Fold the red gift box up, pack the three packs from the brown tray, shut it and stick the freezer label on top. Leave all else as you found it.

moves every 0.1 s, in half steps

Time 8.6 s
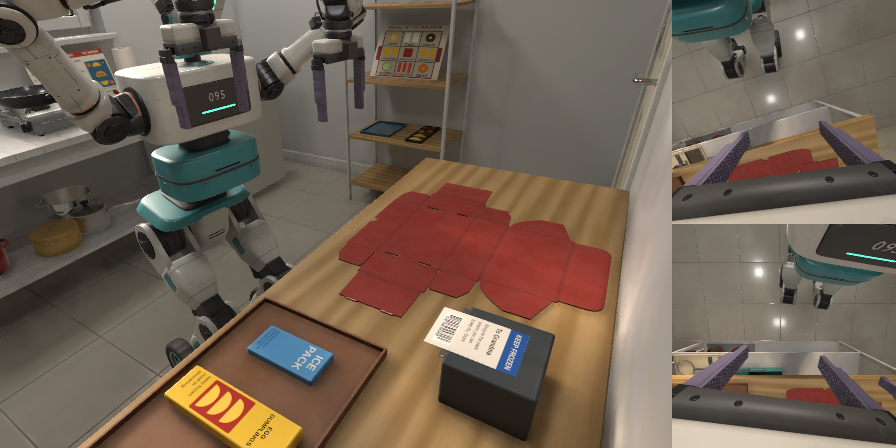C530 R437558457500600500567500575128e367505435 L500573509500600500566500575128e508519582

hold
R500496500 L500496500
R500484500e500484500 L500484500e500484500
R500468500e500466500 L500468500e500466500
R500456500e500456500 L500456500e500456500
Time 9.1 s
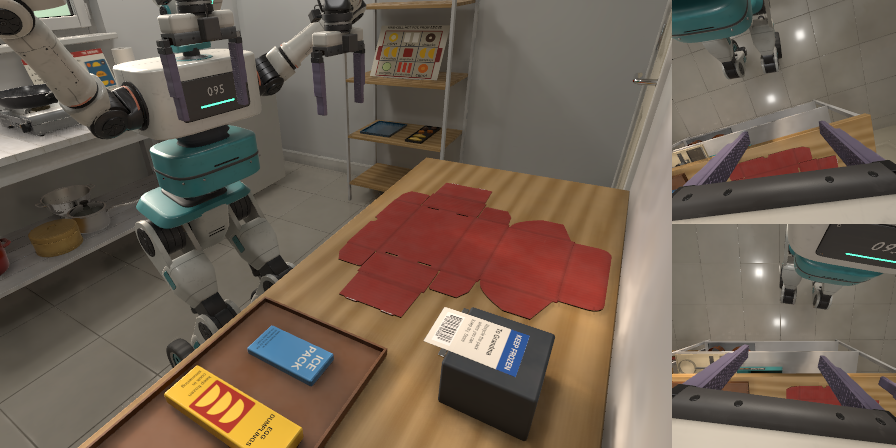C530 R437553457500600500567500575128e367502435 L500568509500600500566500575128e508516582

R500448500e502456502 L500448500e498454500
R500448500e502458502 L500448500e498456500
R500456500e500460500 L500456500e500460500
R500462500e500460500 L500464500e502462500
R500464500e500460500 L500464500e500460500
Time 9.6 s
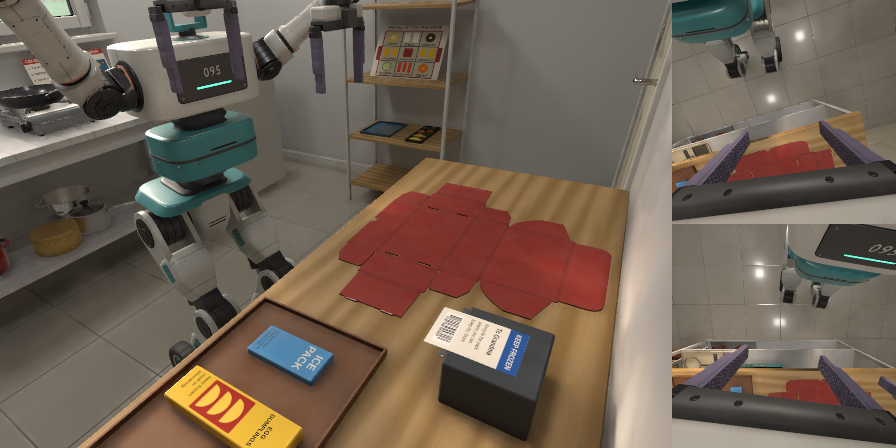C530 R437540457500600500567500575128e367490435 L500555509500600500567500575128e508504582

R500462500e500460500 L500462500e500460500
R500460500e500460500 L500460500e500460500
R500464500e500460498 L500464500e502462500
R500474500e499464496 L500474500e503466503
hold
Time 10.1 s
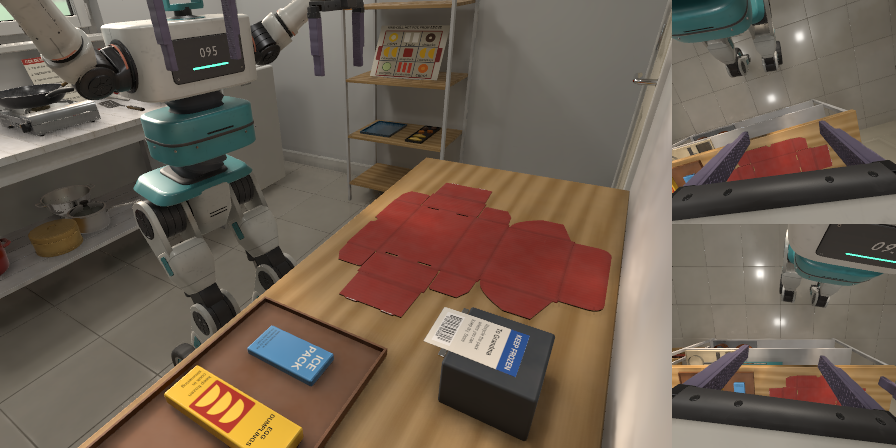C530 R437532457500600500566500575128e367479435 L500546509500600500567500575128e508493582

L500498500
hold
hold
hold
B501500501
B509500507
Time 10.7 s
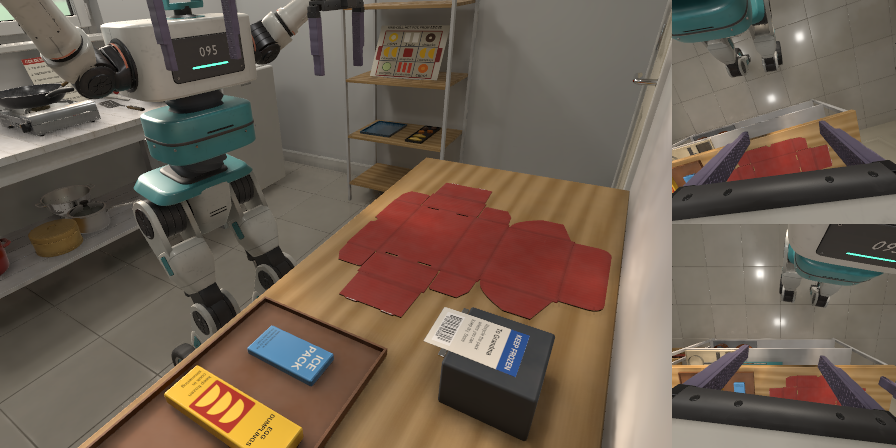C530 R437532457500600500566500575128e367479434 L500546509500600500566500575128e508493582

B524500519
B540501531
L507504497 B550502538
R504502499 B551502539
B544501535
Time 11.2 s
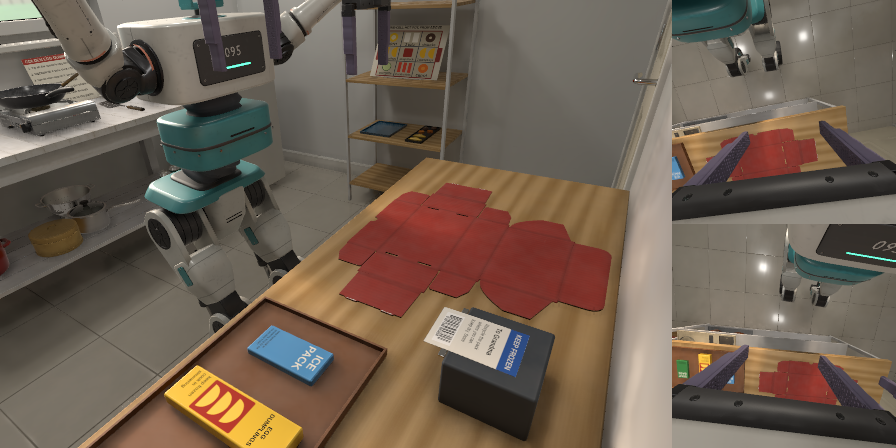C530 R463532449500600500558500582128e395479419 L519547508500600500558500582128e519493582

B531501526
B515501512
hold
hold
hold
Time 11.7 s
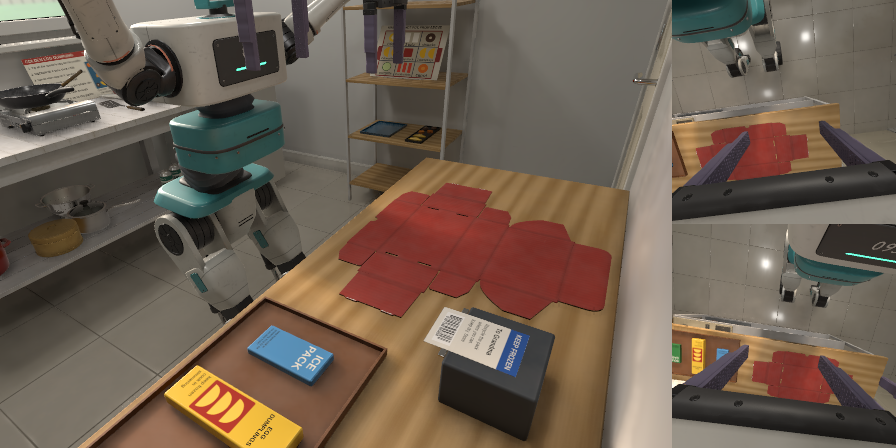C530 R473532447500600500554500584128e407479414 L527546509500600500554500584128e523493582

hold
hold
hold
R509512488498500498460 L511508496498486502460
R522526474497500495460 L525518489493468505460
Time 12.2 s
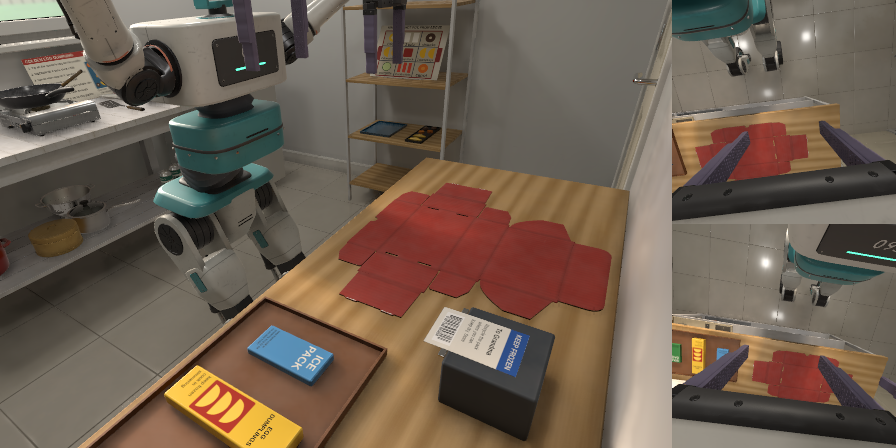C530 R473533446501600500554500584128e407479413 L527547508500600499550501586128e523493583

R539544456495500493460 L543532481490444508460
R553558440494500490460e513524478 L557544476486424509460e508518508
R558566433494500490460e515526479 L564548472484416509460e508518510
R559566431492500488460e517526479 L566548472484414509460e510520509
R559566431492500488460e517528479 L568548472483414511460e510520509
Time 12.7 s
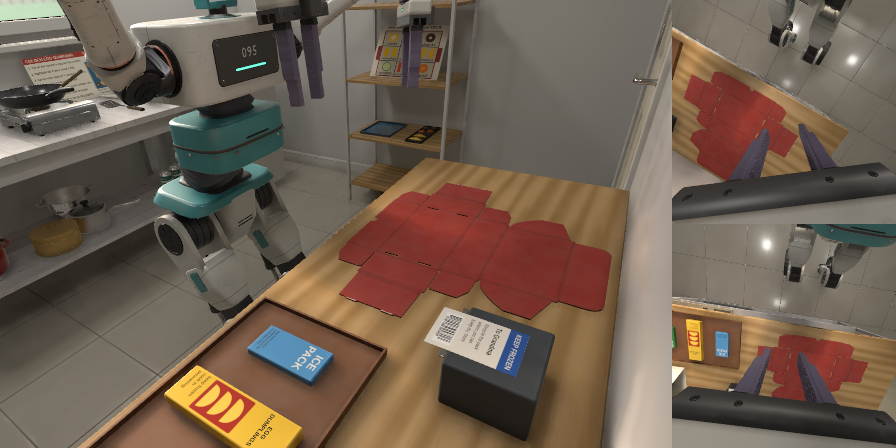C530 R487548431509599495554500584042e411486408 L543558502497599485484514598047e526498584

R559566431492500488460 L566548472483414511460e509518506
R559566431492502488479 L566548472484414509474e507516504
R559566431491502488500 L566548472484414509500e506514499
R559566431491500488500 L566548472482414508500e508512494
R561566432493500486500 L566548472484414509500
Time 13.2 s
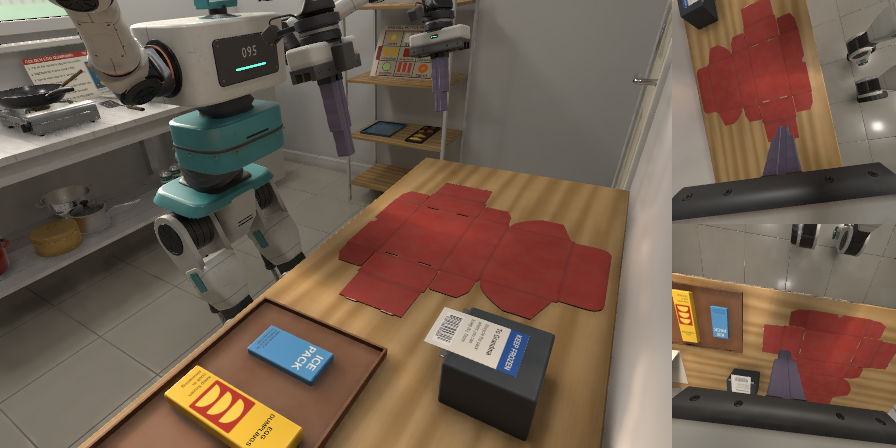C530 R503566413518598488554500584000e418494403 L561572494506595471417521552000e528503584

R561566432493500486500 L566548472484412509500e514522483
R559566429491500488500 L566548472484412509500e516524477
R561566432491500488500 L564548470482414508500e517526471
R561566432493500486500 L566548470482414508500
R559566431492500488500 L566548470484414509500e515528450
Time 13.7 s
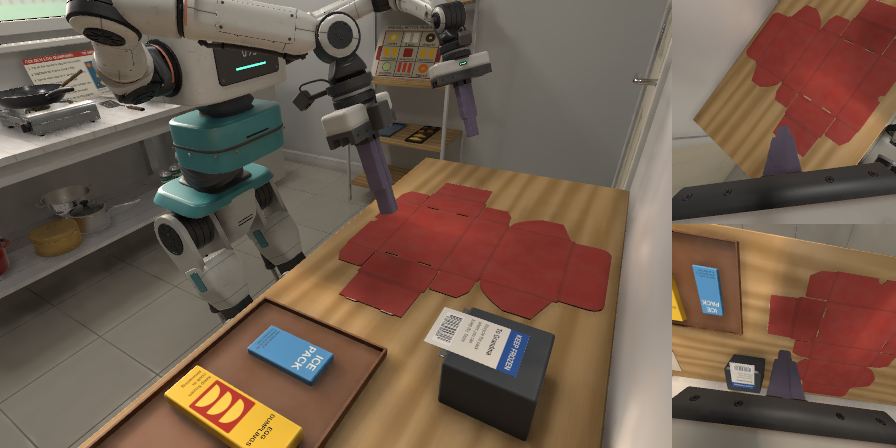C530 R519585394529594482554500584000e426506400 L579585487523592468405514472000e533509576

R556566435492502488500 L564548472484414509500e513528442
R547566449494502490500 L562554473484418509500
R531564464495500493500e520552492 L554560478486428507500e508536436
R517558481e510546492 L533566483491454504500e510546457
R508552492499500496500 L514564491496480501500e509544477
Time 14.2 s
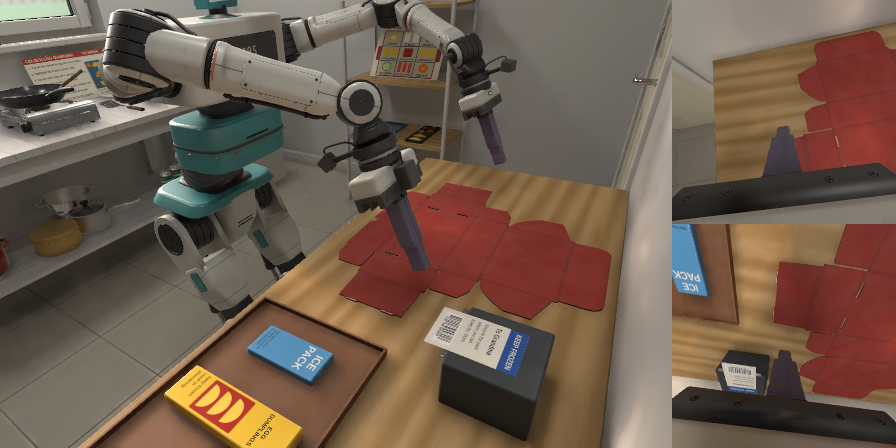C530 R529603382534591478554500584000e434519399 L593601481534591476443500418000e536519560

R504538499 L504548499e504524491
R500526500 L500530500e503514497
R500514502 L498516500500500498500
hold
R500500500
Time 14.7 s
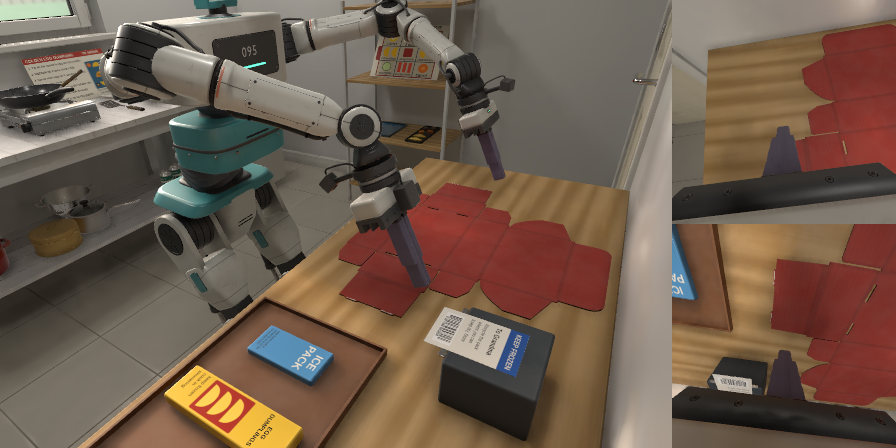C530 R530609382536591478554499584000e435522399 L594609480535591477445500416000e537523559

hold
hold
R502510498 L502512498
R505526497 L507526497
R509544498 L509544496
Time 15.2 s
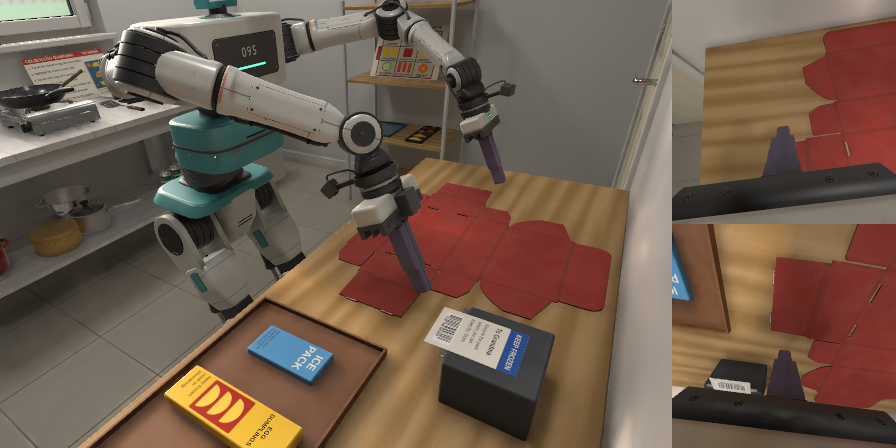C530 R530613382536591478554499584000e436524399 L595613480535591477445500416000e537524558

R509552498 L510552494
R504546499498502500500 L507546497
R500532500 L502532500
R498520502500500500500 L498520500
R500512500 L500512502
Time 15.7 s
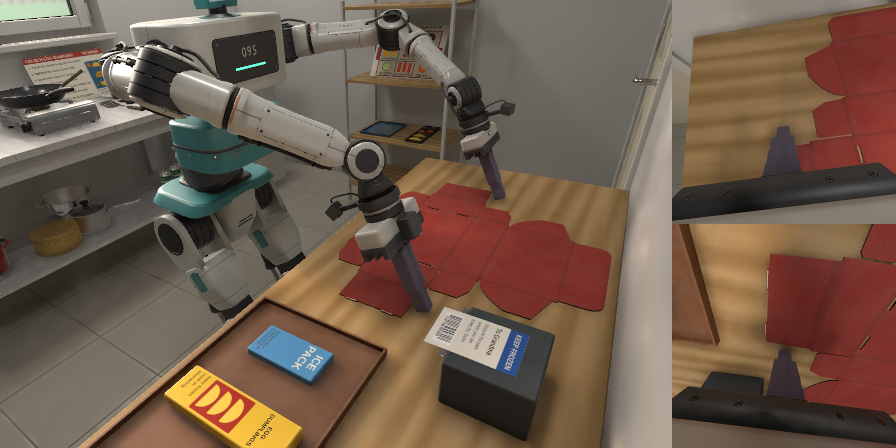C530 R531622381536591477555500584000e439530400 L596622479536590477445500416000e537531555

L500508500
hold
hold
R490508506 L492508506
R480508514e480502487 L480508514
R464508525e470500481 L461508526e503496540
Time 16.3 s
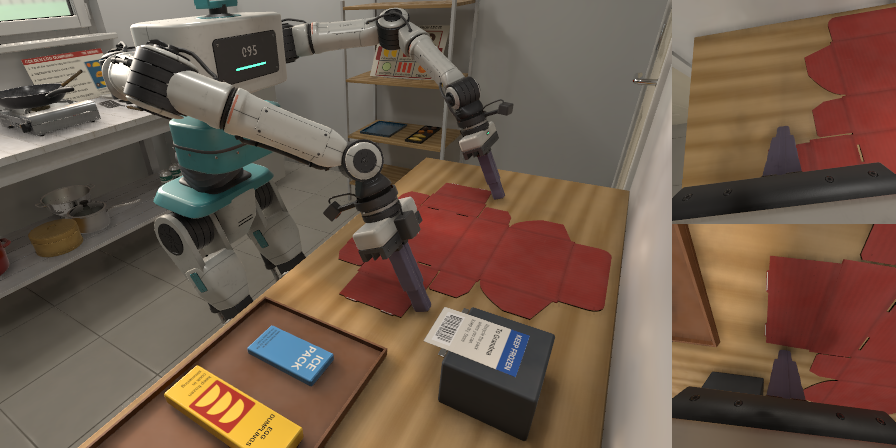C530 R530622382537590476555500584000e437530399 L595622480536590477445500416000e537530556

R449506534 L449506534
R442506538 L442506538
R444506537e459496480 L442506538e501500551
R445506535e457506480 L442504538
R444504537503498505500e459504482 L444504539
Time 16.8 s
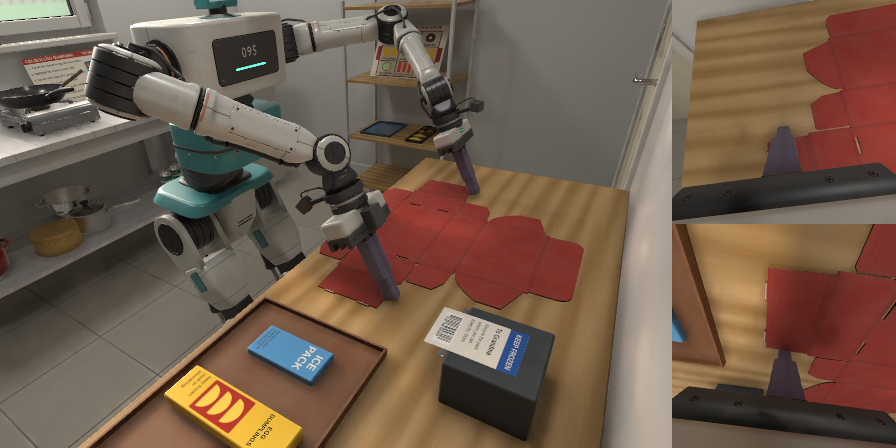C530 R517621390537590476555500584000e426528394 L581622489537590476445500416000e538528570

R444504537e462498485 L447504535
R447504533e468496489 L449502534
R459504526e475496492 L459502528
R473502519e486494497 L473502519502498502500
R488502509 L486502509
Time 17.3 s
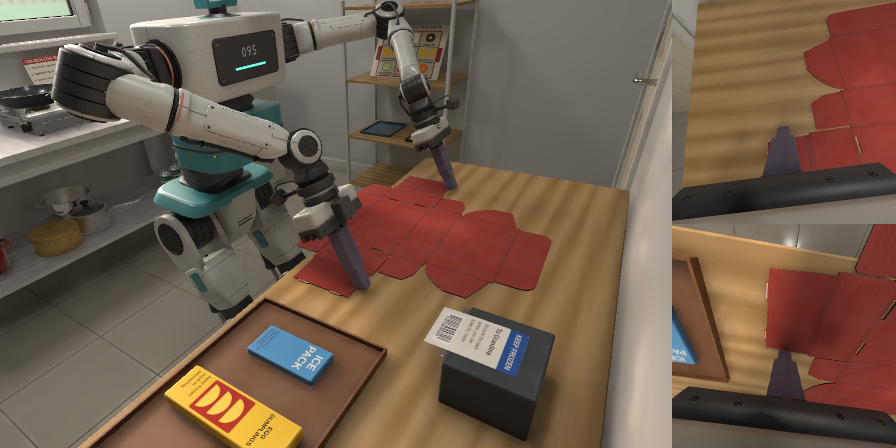C530 R506622398537590477554500584000e418527391 L570622497536590477446500416000e537526578

R495502505 L495502503
R498502502
hold
hold
R502482498 L502482498
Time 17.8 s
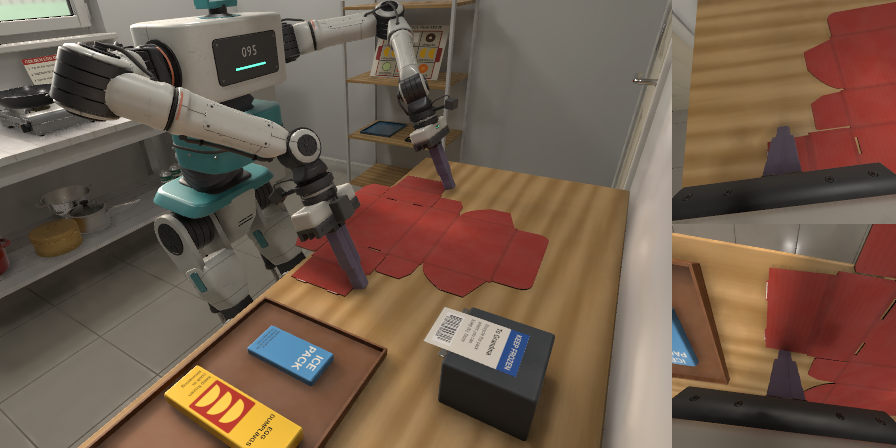C530 R506622398536590477554500584000e418527391 L569622497536591477446500416000e537526579

R504460501504502501540 L496460499495500503530
R508432518516510504540 L463448510472498516500
R509412541529520507540 L425452522446496529500
R511404560541528509540 L405460530432494536500
R510410564545530510540 L399466530432494538500
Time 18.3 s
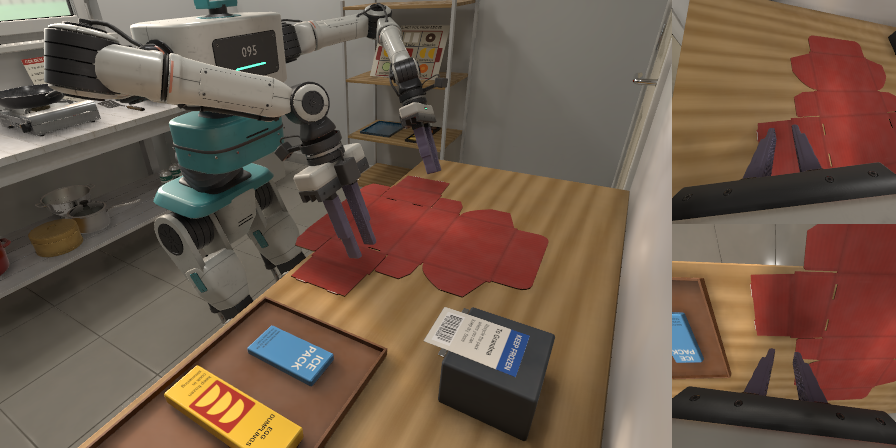C530 R507603406529595491565487574042e417520392 L556610501521583449452463420030e528530605

R508430553537522508538 L415474522444496530500
R506450538527516506500 L437484514458498523500
R504460530523514505500e503488505 L448490511465498519500
R504460530522514503500 L450490511467498519500
R504464528520512503500 L455492510472498516520
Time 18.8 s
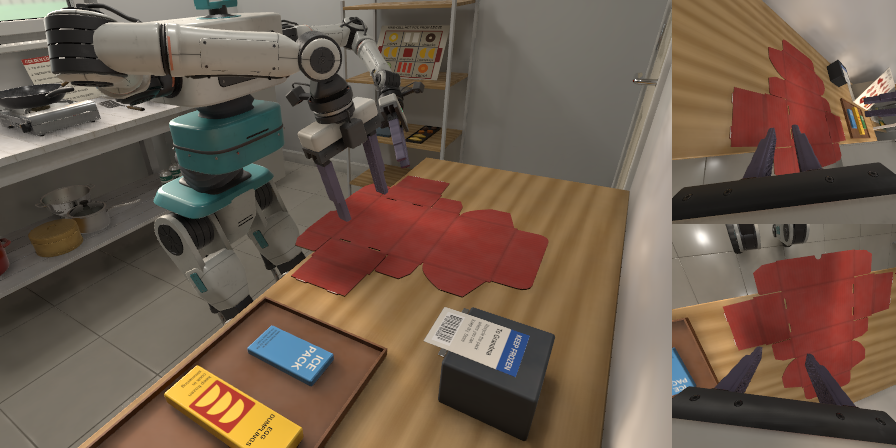C530 R509588417524596513578473556080e419516393 L538606506507559420467425442030e510538626

R504474519516510504500 L468498507479498512500
R503482515512508503500 L472504504484500509500
R503482513510506502500 L474504504484500509500
R501480513510506502500 L472502506484500509500
R501482515510506502500 L474502504486500507500
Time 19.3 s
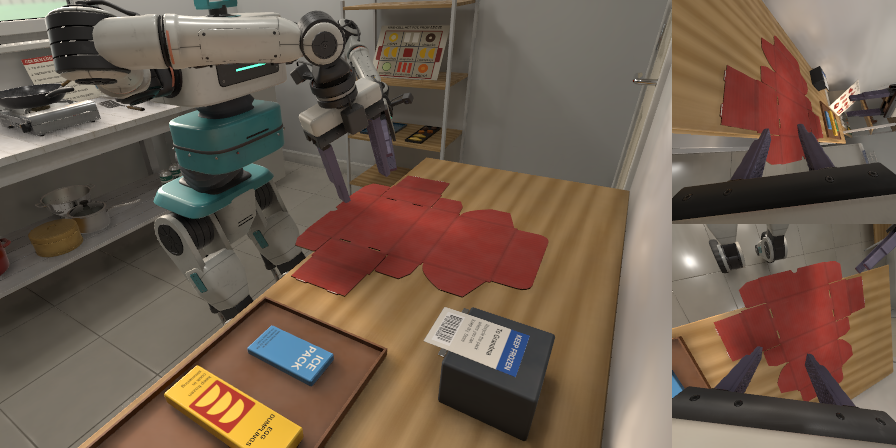C530 R509582422523595523583469547080e420516394 L530606508504545411475414456050e506539630

R503482515510506502500 L474504504486500507500
R503482513510506502500 L476504505484500509500
R501480513510506502500 L476502505484498509500
R503480515512508503500 L468504505481498510500
R502478517512508503500 L449512509470498516500
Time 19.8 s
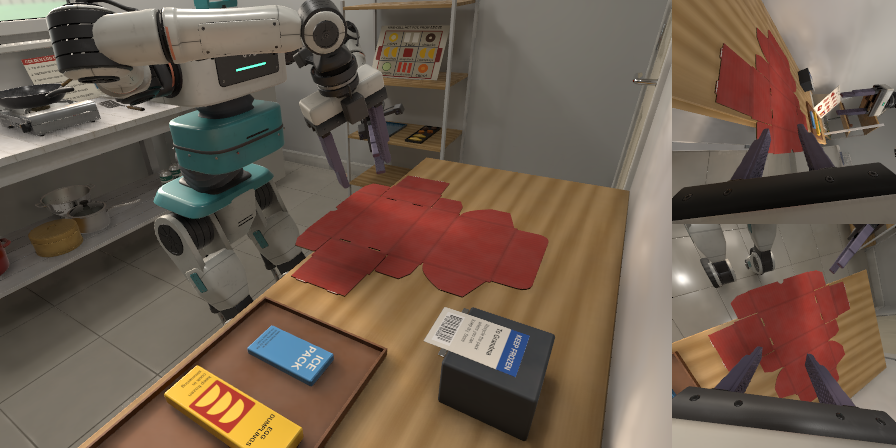C530 R510577426523593530586466538080e420515394 L522607509501531405483406469050e505540630

R502478517512508503500 L438520510463498520500
R503480515510506502500 L442532509463496518500e548546453
R502488509506504501500 L459558499468496515500e551578440
L473572482475496513500e540598433
L489550457488498508500
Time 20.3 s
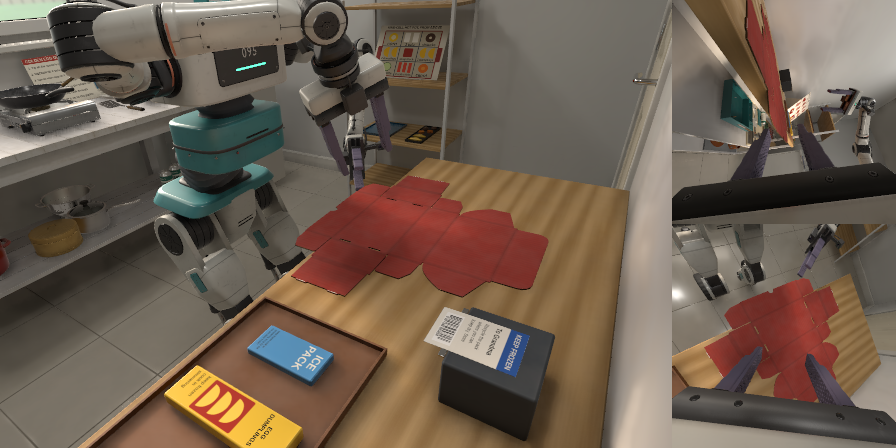C530 R510573429523591535588466531080e420515394 L510619509502501400499400499050e517556617

L500522438
L501508433
L502504439
L500500455
L500498471500500500500
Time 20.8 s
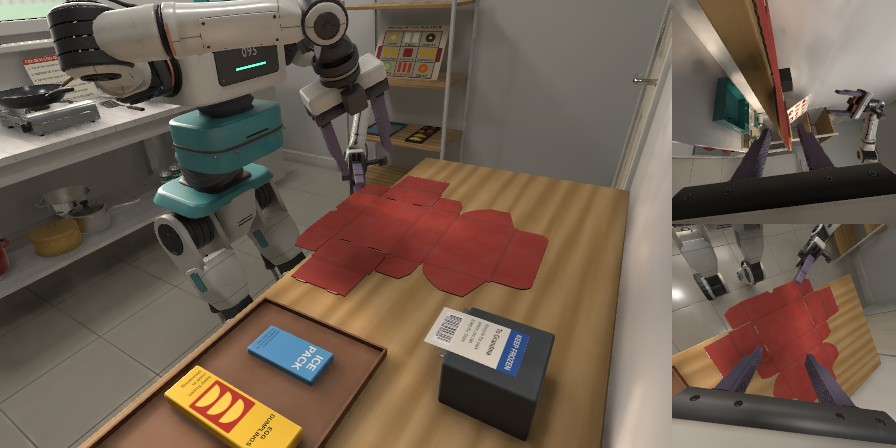C530 R510573429523591535588466532080e420515394 L510622493502500400500400500050e520565607

L499500487
hold
L500500500
hold
L500498500500500500460
L500500500500500500460
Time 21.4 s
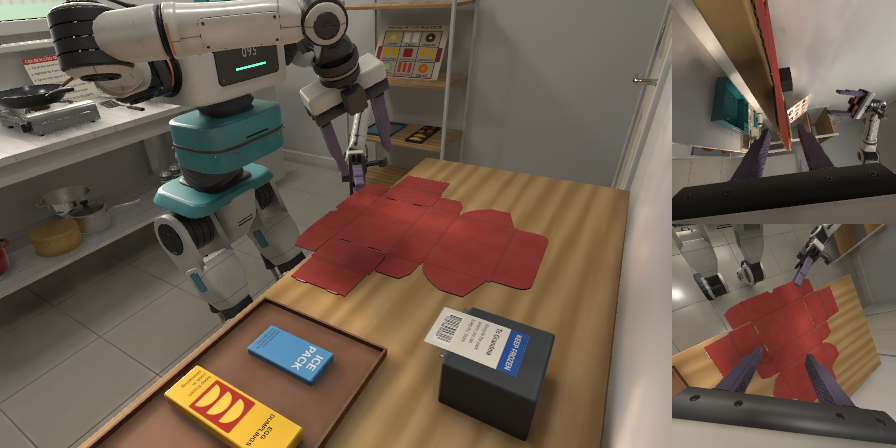C530 R510573429523591535588466532080e420515394 L510622491502500400500400500049e521565606

L500500500500500500460
L500500500500500500460
hold
hold
hold
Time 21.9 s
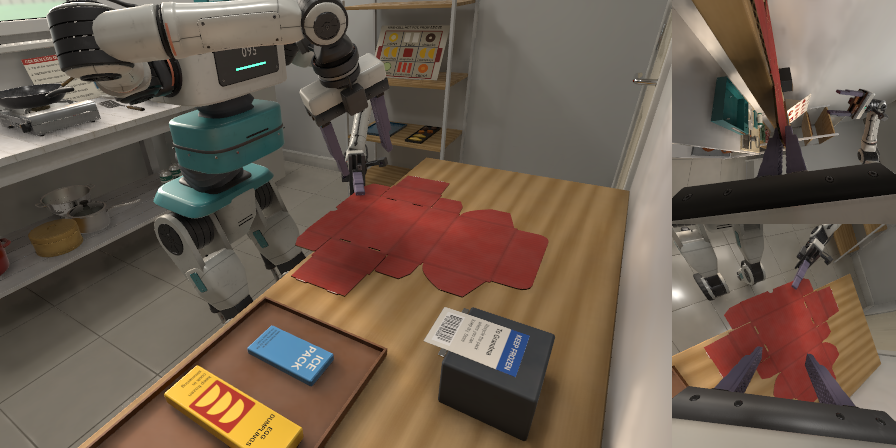C530 R510573429523591535588466532080e420515394 L510622491502500400500400500003e521565606

hold
R498498500502502500500 L500496502
R493490494508508508500 L495484503
R489480487515516516500 L490468506499500496500
R483470478523528524500 L485452511491500486500e496482518
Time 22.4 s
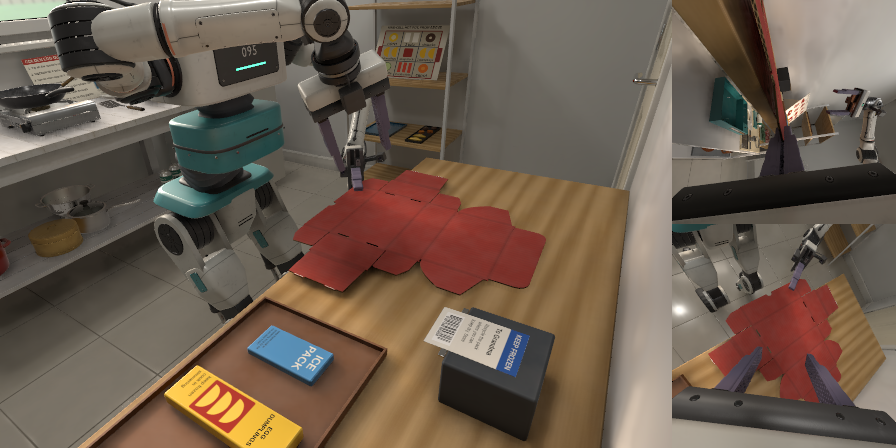C530 R509570427519589541593471521080e421515394 L508618492502499400498400500003e520563609

R478460472532536532500 L480444514483502478500e497488512
R474454469535540537500 L483450511478504472500
R474454471534540539500 L490460508477506468500
R476456470535540537500 L494466507477510468500
R476456470535540537500e507498504 L497470503476510470500
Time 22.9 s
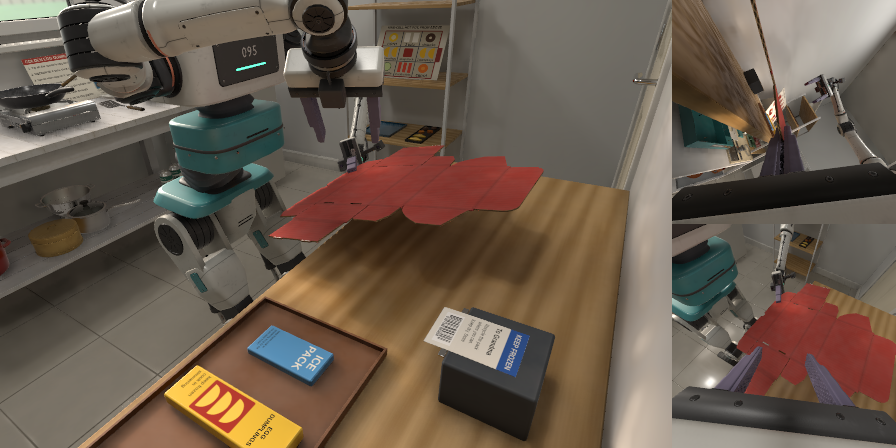C530 R502557418510577563598505479080e423515395 L505606495493481402472406521003e520562610

R474454469535540537500 L502472502476510470500
R474452469533540536500 L504474501476512472500
R474456469533540536500 L504474499476512472500
R474456469535540537500 L505474497475512474500
R474456471535540537500 L505476497475512474500e516508465
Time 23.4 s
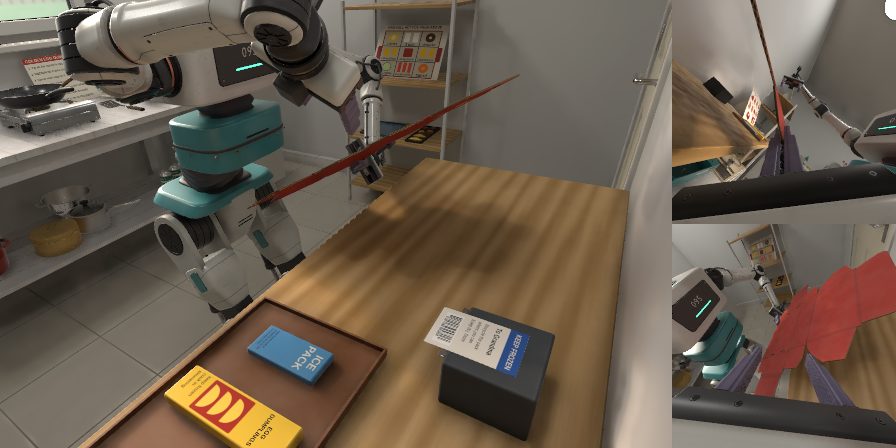C530 R495544410514557581575547453080e422516395 L506599495475463410453424544003e523565604

R477462476535540537500 L505478497477512476500
R485478486533538534500 L503484497481508483500
R492496500528532529500 L503490497488504489500
R505516515515518516500 L500494498495502495500
R512528521
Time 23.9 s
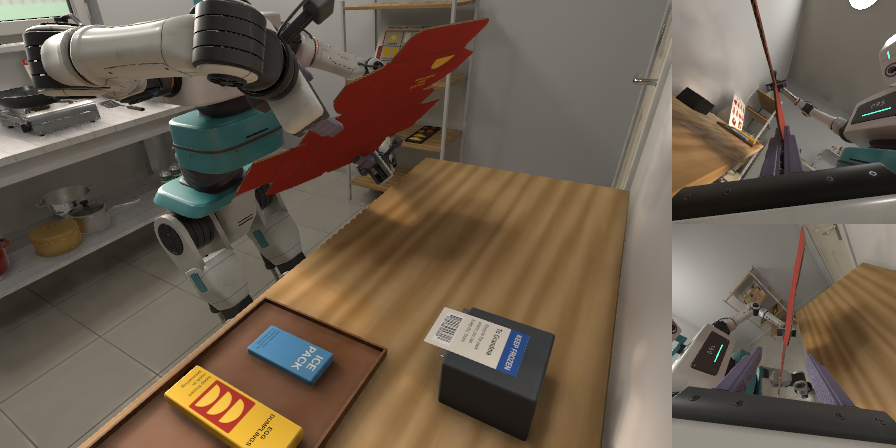C530 R493543409525543587547573450080e413520391 L507596494464457417447436556003e525566598

R509520514500500500500 L502500500
R501506504
hold
hold
R505506513
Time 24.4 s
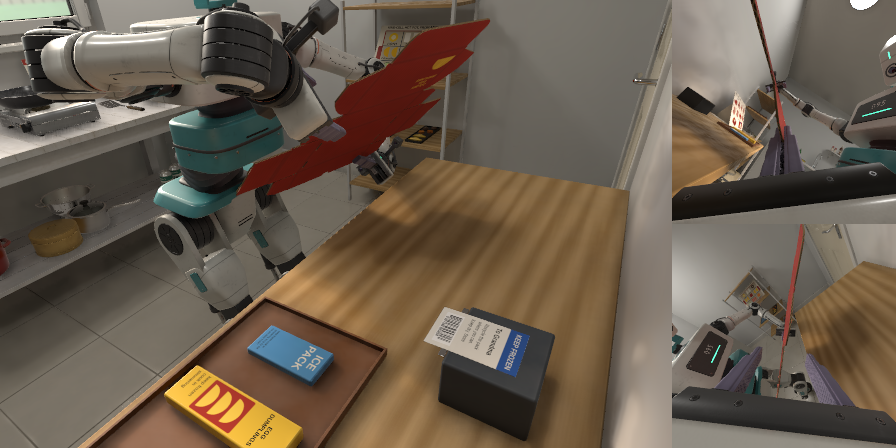C530 R493545411525543587547573450080e412521391 L507596494465457417447436555003e525566598

R509514531
R515526551e488500497
R519534568e488500497
R521538577e490502498
R520536574
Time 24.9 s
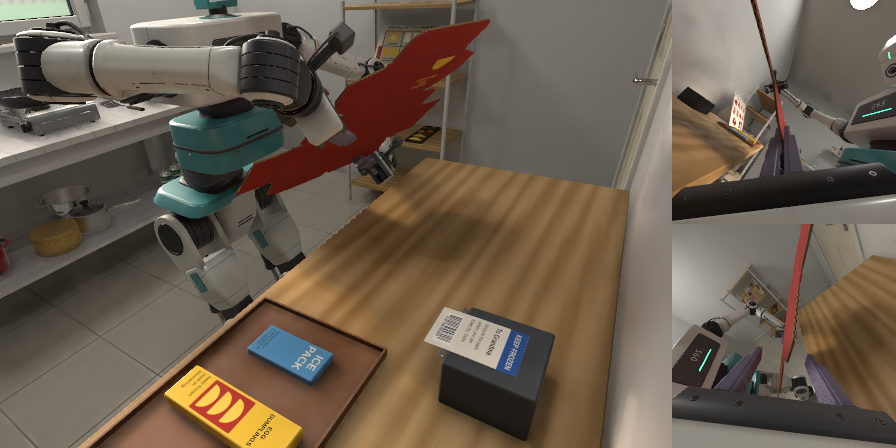C530 R498553427524543587547573450080e410521390 L507596494465457417447436555003e525566598

R516528557
R512518538500502500460
R506510518500500500460
R501504504500500500460
hold
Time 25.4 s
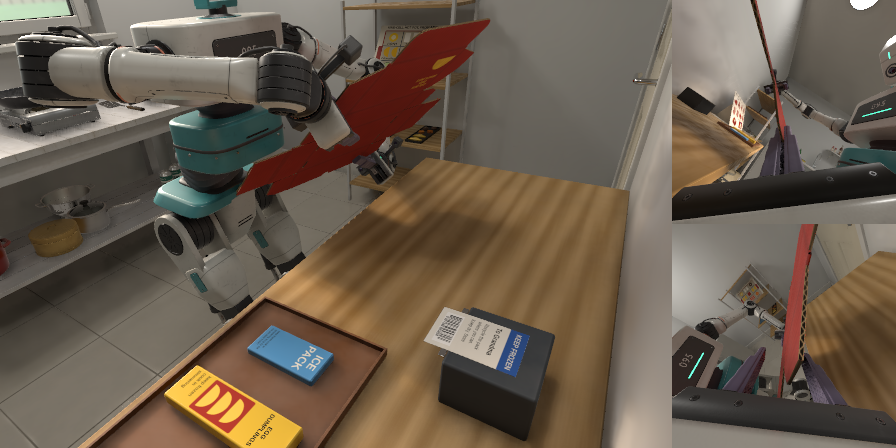C530 R500556434525543587547573450056e410522390 L507596494465457417447436555003e525566598

R500500500500500500460
R500500500500500500460
R500500500500500500460
hold
hold
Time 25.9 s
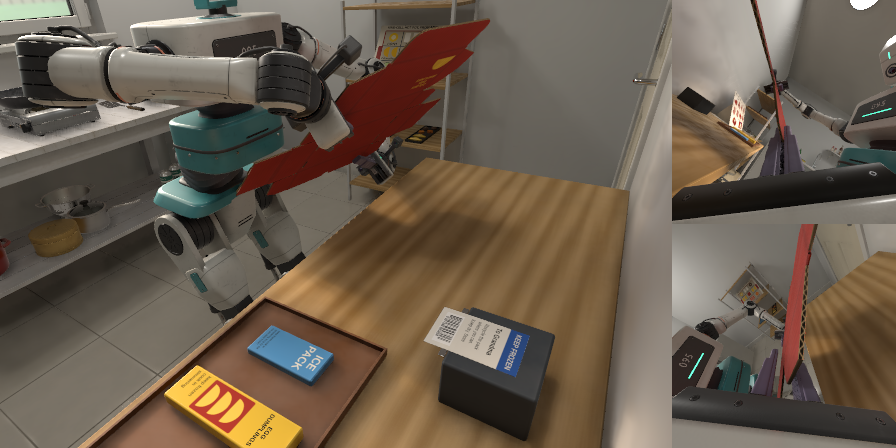C530 R500556434525543587547573450012e410522390 L507596494465457417447436555003e525566598

hold
hold
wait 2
R504498499493500494500 L500500500503500505500
R506498499485498486500 L502498500511498513500
R512498503473496473500 L504498501523496524500
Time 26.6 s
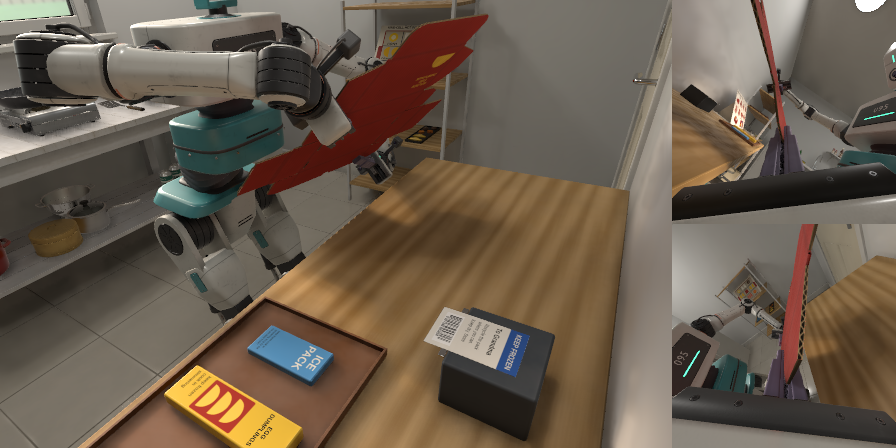C530 R501556434526547585551568447003e409521390 L507596494467459415450431552003e525565599

R514500501462494461500 L504498499532494532500
R516504502457492455500 L505496497538492541500e488450551
R516508502457492455500 L505494495543492547500
R514512503459492456500 L508494494544492549500
R511516505462492459500e461496499 L508494494544492551500
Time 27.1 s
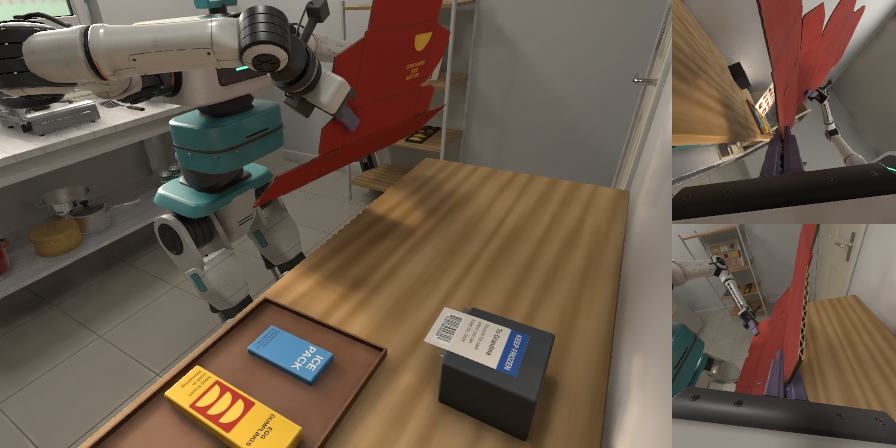C530 R505558435543562566572521434003e401519389 L509595494484484403479404519003e521553613

R511518505468494462500 L510492492544492551500
R512520503471494467500 L512494491544494551500
R510520502476494472500 L513494487540494550500
R508520500481494477500 L511496486538496548500
R508518500486496482500 L511496488533496544500e509464496
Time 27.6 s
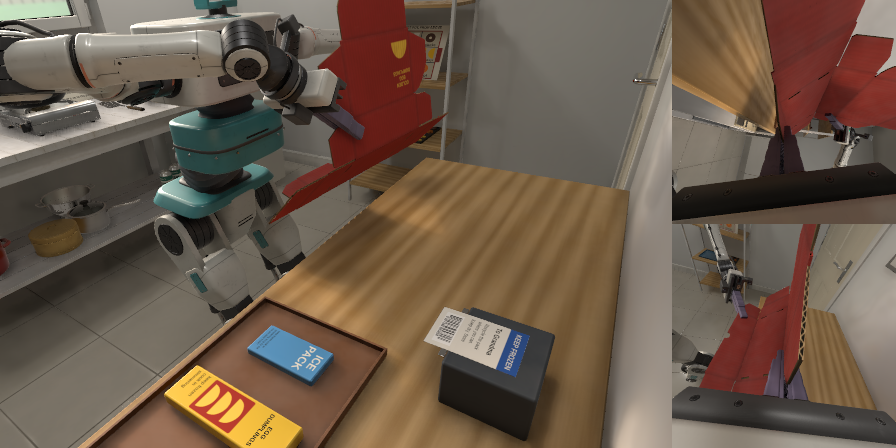C530 R507563435558562553576481438003e394521389 L512594491489519402525406479003e515542622

R508516500489496487500 L513496489528496539500
R508514500490496490500 L513496487526498537500
R506516499492498490500 L513500487526498537500e532444460
R506514499494498490500 L515498487527498535500e528446459
R506514501494498490500 L515500489527498535500e524456458
